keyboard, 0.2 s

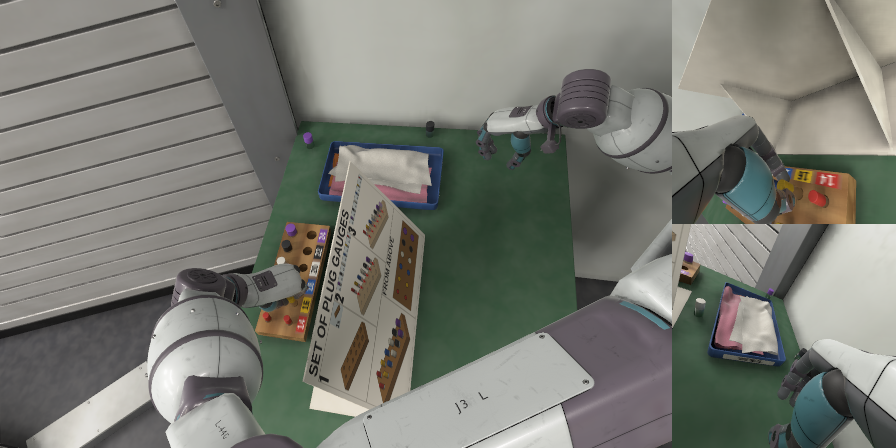R 268 857 689, 1 100 1, -74 0 67, 36, tips 21 29 154, 30 86 154, 6 86 154. L -223 878 376, -4 98 21, -86 7 -50, 0, tips 21 -44 153, 24 -74 155, 9 -55 79. Base. Camera 945, -12 84 53, 99 14 0

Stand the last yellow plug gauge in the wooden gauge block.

L> f1
